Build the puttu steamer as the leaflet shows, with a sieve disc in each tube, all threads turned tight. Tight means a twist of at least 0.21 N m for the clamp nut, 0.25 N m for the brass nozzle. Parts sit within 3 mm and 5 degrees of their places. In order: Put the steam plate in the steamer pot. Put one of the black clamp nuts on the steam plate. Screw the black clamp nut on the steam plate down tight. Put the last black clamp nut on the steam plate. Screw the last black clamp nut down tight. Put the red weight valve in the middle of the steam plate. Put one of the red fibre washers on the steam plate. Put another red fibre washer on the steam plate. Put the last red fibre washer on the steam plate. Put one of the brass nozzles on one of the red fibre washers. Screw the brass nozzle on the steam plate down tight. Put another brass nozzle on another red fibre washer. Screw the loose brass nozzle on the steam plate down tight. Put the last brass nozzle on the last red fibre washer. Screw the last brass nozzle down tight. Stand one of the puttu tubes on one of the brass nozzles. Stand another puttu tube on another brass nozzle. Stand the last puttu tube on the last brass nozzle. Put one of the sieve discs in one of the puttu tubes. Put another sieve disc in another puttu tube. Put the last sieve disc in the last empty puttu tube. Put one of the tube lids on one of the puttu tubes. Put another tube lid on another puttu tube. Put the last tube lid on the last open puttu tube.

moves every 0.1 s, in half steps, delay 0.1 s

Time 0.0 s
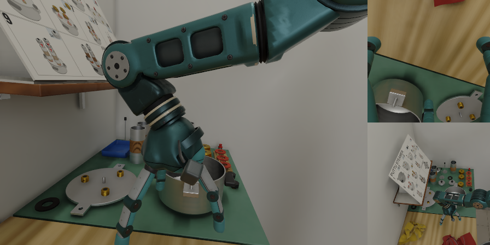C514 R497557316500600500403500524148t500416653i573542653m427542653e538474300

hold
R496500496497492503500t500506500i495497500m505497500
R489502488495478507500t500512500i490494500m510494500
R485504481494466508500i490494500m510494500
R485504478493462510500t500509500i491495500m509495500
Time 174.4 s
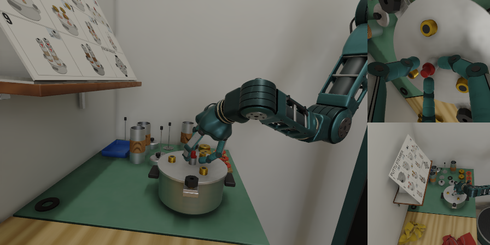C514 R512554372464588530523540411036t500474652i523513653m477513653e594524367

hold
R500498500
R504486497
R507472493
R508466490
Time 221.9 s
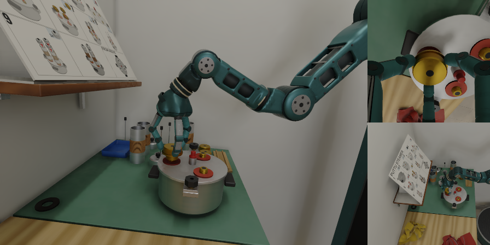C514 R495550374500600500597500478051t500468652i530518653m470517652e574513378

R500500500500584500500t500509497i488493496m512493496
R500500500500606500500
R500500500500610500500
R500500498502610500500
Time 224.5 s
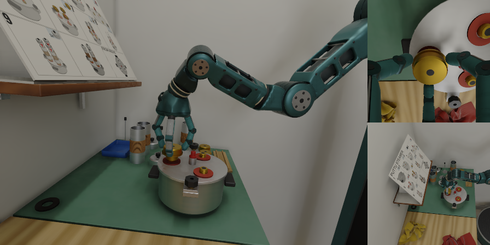C514 R495550374500600500591500459053t500466652i531518652m470517652e574512377

Rt500501500i498499499m501499500
Rt500503499i494496498m506496498
R500502502500508498500t500507497i489494496m511494496
R500502500500544498500t500508497i488493496m513493496
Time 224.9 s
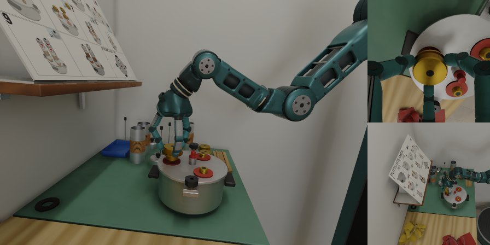C514 R495550374500600500597500477050t500468652i530517652m471517652e575513378

R500500500500582500500
R500500500500604500500t500507498
R500500500500608500500
R500500498500610500500
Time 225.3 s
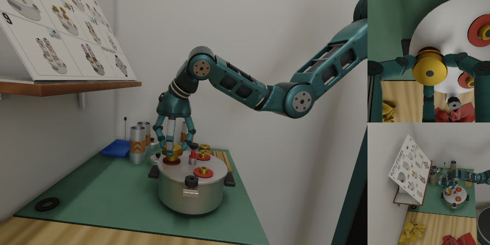C514 R495550375500600500569499428048t500469651i529517652m471517652e569507373

R500500498502610500500
R498500498502610500500
R498498498500602500500t500505499i492495498m509495498
R498498498500568500500t500502499i497498499m503498499
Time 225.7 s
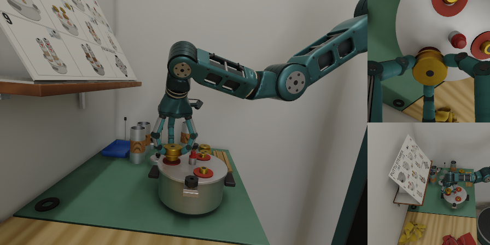C514 R496550375500600500500500400048t500469651i529517652m472516652e559494370

Rt500499500i501500500m499500500
Rm499501500
R498500498498490500500t500499500i501501500m498501500
R498500498498456500500t500498500i501501500m497502500
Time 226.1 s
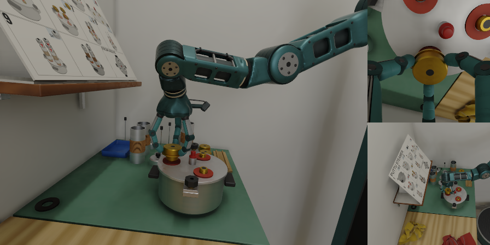C514 R495550375500600500479500402052t500467652i531518652m471517652e557490370

R500500498500418500500t500498500i501501500
R502500500500396500500
R502500502500390500500
R502502502500390500500t500498500
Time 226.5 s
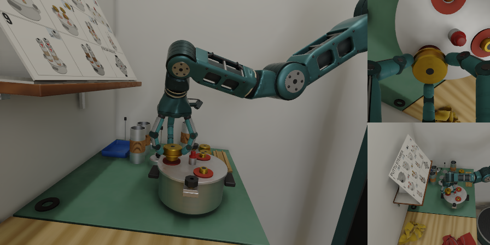C514 R495550374500600500536500407056t500465652i532519652m468518652e566504372

R502502502500390500500t500501501i498499500m502499500
R500500502500392500500t500503500i496498500m504498500
R500500502500398502500t500504500
R500500500500434502500t500504500i496498500m504498500
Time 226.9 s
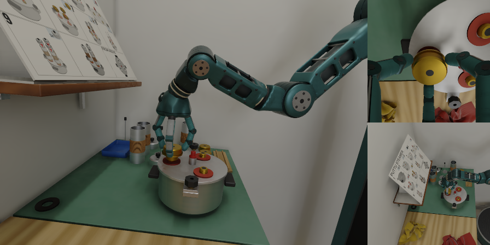C514 R495550374501600500591499458053t500466652i531518652m470517652e574512377

R500502502500472500500t500501500i498499500m501499500
Rt500504499i494497498m506497498
R500502500500508500500t500507497i489494496m511494496
R500500500500546500500t500509497i488493495m513492495
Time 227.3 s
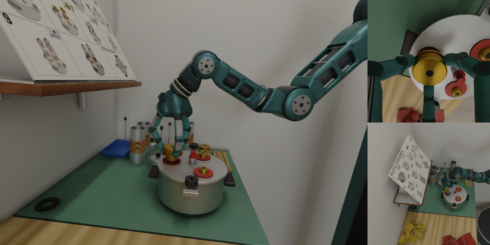C514 R495550374500600500598500478050t500468652i529517652m470517652e575513378

R500500500500584500500i488493496
R500500500500604500500
R500500498500608500500t500507498
R500498498500610500500m512493496
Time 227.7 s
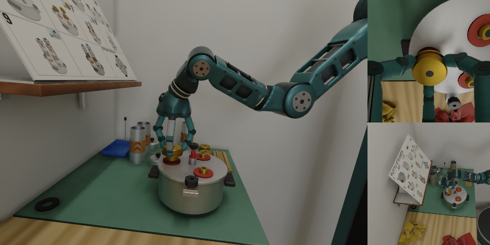C514 R495550375500600499570500428048t500469651i529516652m471517652e569508373

R498498498502610500500
R498498498502610500500
R498498498502604500500
R498498498500568500500
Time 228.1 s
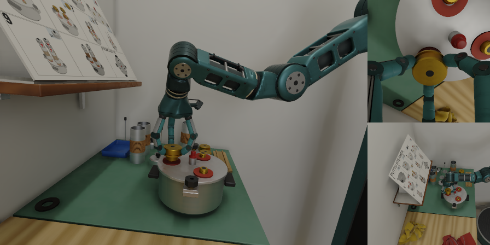C514 R496551375500600500500500400048t500469652i529517652m471516652e559494370

hold
hold
hold
R496498499500500500500t500504499i494497498m506497498
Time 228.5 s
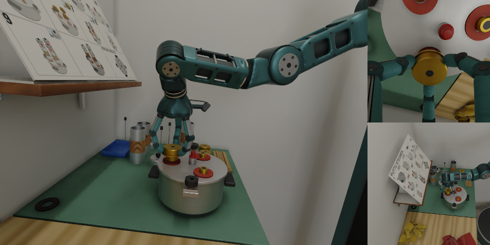C514 R496550375500600500479500402048t500469652i529517652m472516652e557490370

Rt500499500i500500501m501500500
Ri501500500m499500500
R498498498498490500500t500498500i501501500m498501500
R498500498498454500500t500498500i501501499m498501500
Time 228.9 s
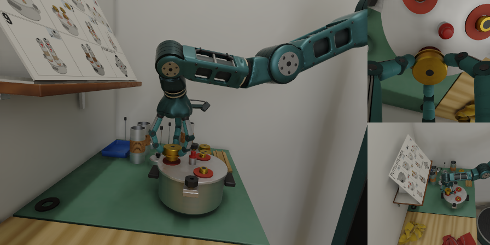C514 R495550374500600501479500402052t500467652i531518653m471517652e557490370

R500502498500418500500t500498500i502501499m497502500
R502502500500396500500t500498500m498501500
R502500502500390500500
R502500502500390500500t500498500
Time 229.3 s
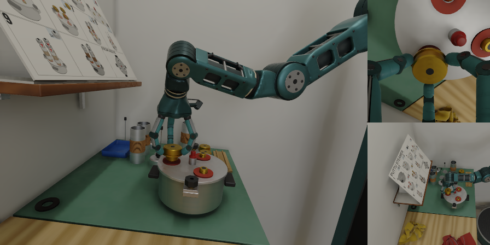C514 R495550374500600500536500407057t500464652i533519652m468518652e567504372

R502500502500390500500t500502501i499499501m502499501
R500500502500392500500t500504501i497498501m503498501
R500500502500400502500t500504500m504498500
R500500502500434502500t500504500i496498500m505497500
